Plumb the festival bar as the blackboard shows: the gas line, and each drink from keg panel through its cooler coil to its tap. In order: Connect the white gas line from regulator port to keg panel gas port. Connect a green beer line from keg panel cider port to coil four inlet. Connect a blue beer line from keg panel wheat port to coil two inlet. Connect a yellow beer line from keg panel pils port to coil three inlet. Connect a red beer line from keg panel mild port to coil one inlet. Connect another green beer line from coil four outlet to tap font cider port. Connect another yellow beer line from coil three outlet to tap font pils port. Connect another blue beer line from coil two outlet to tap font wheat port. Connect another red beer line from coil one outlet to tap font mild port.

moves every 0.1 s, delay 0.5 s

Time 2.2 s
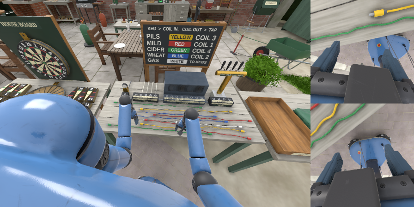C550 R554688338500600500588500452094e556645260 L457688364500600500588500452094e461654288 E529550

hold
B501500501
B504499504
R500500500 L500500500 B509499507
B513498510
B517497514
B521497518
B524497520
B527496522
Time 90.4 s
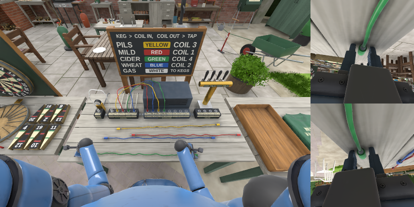C550 R577718306560580499501500600029e561656230 L362718309440580501499500400029e446656247 E500550

hold
hold
R499491501501501502500 L502491500502499499500
R498481502503503505500 L503481501503498497500
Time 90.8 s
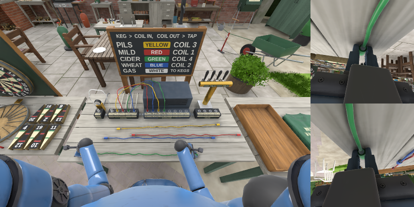C550 R577718306560580499501500600015e561655230 L362718309440580501499500400015e446656247 E500550

R498477503506507508500 L505476503505497495500
R497476505509509511500 L507475504507496494500
R495476508510509512500 L509475505508496494500
R495476510510509512500 L511475506508496493500
R495476511509510512500 L513476507508496492500
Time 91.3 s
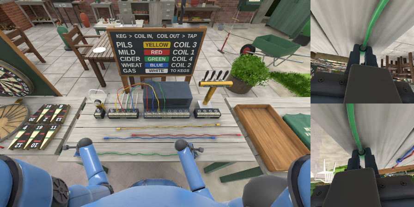C550 R577714307557582500503498600015e561655229 L362714309441581502500502400014e447656246 E500550

R494477512509510512500 L514477508508496493500
R494477513510509513500 L515477509509496493500
R494477514510509513500 L517477509508496492500
R494477514509509512500 L518477509508496492500
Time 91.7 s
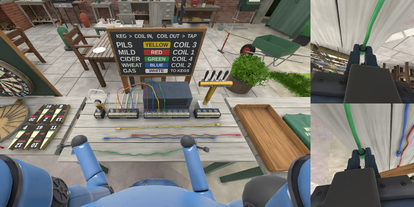C550 R575703310542591506518485597015e559655228 L366703311449586508507514401014e447656245 E500550

R493476515509509512500 L519476510508496492500
R493476516510509512500 L520476510508496492500
R493476516510510512500 L521477511508496491500
R493476517509510513500 L523477511509496491500
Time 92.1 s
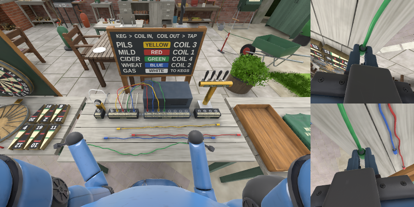C550 R572693316525596514536477590015e558655230 L373692315458589517515525404014e448656245 E500550

R492475518510509513500 L525476512509496491500
R492475517510509512500 L526475512508496490500
R492474517510509512500 L527475513508497490500
R492473519510509513500 L529474514509497490500
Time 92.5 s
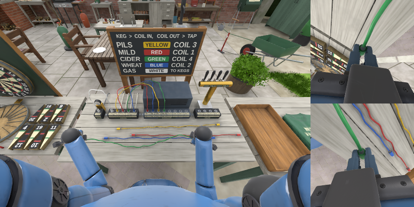C550 R569682322510596526553473580015e557656233 L382682320468591526525534409014e447656246 E500550

R491473519509509513500 L531473514509496489500
R491471519509509512500 L534472515508496488500
R491470519510510512500 L537472516508496487500
R490469520510510512500 L540471517508495487500
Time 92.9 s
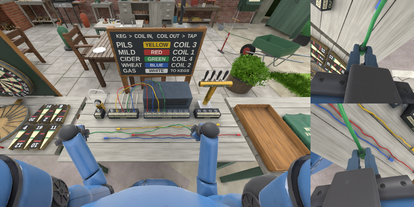C550 R566671330497592540569474567015e557656238 L394671325479591536535542416014e447656247 E500550

R490469519509508512500 L542470517508495486500
R490469518509507511500 L543469517508495486500
R490470517508507510500 L543470518508495486500
R490471516507507509500 L544471518507495485500
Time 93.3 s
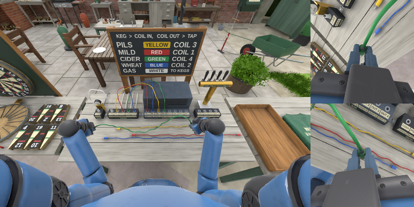C550 R562658339487583554583479552015e558656244 L409659332492588547548545425014e445656250 E500550

R490471515506506508500 L544472518506495485500
R489472514505505506500 L545473518505495485500
R490474514505504505500 L545473519505495485500
R490475513504503505500 L545474519504494485500
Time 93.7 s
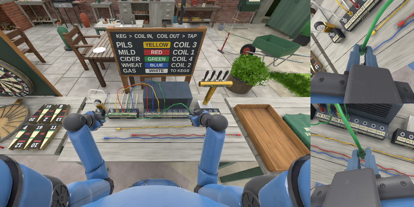C550 R557645347481573566591488540015e559656251 L428645340505582557563542435015e445655255 E500550

R490476513503503504500 L545475519503493484500
R490478513503502503500 L543477520503492484500
R491481514502501503500 L540479521503492484500
R492485514501501502500 L534484520503492485500
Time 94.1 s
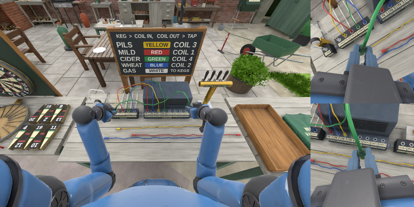C550 R552632353480565573595495531015e559655259 L448633348517574565577531444015e446654263 E500550

R494490513501501501500 L525489518502493487500
R496494511 L515493514501495491500
R498497509 L508496510501496494500
R499499504501500500500
